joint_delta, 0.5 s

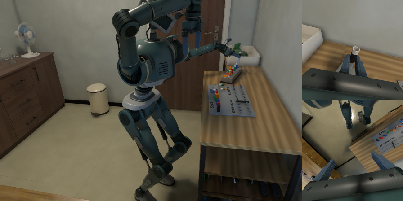R joints 155 32 -111 97 -35 101 -120, 327 -131 1239, 0 0 -100, 0 100 0, 110. L joints 145 121 -114 61 -81 48 -49, 296 834 949, 84 34 -43, 38 -93 1, 16. Torso joints 352. Base. Camera 751 -1028 1486, -53 72 -45, 82 57 -5

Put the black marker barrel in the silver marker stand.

L564514449437545483397484
